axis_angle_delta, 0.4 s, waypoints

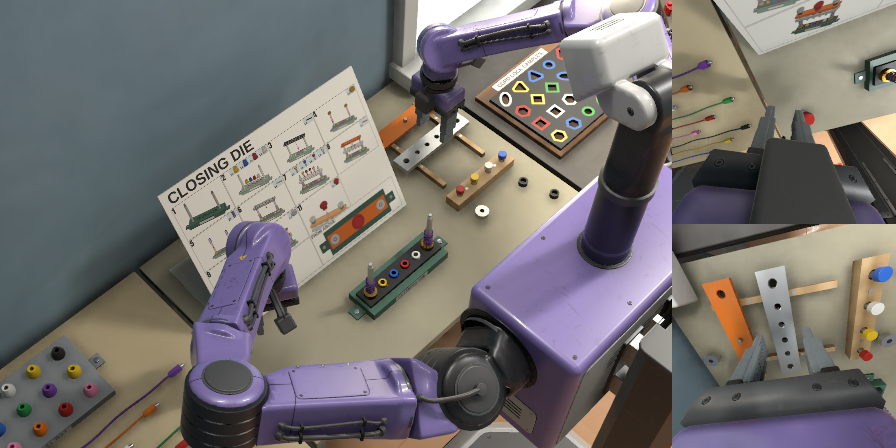R 566 -274 63, -1 0 -100, -100 0 1, 50. L 429 263 132, 0 0 -100, -50 -87 0, 26. Base. Camera -234 704 1496, 43 -39 -81, -69 -72 -2

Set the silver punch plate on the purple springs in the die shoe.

right position: 0.2 0.2 -4.0; rotation: -0.03 -1.00 -0.03 0.3
left position: 0.0 0.0 0.0
base: 0.0 0.0 0.0
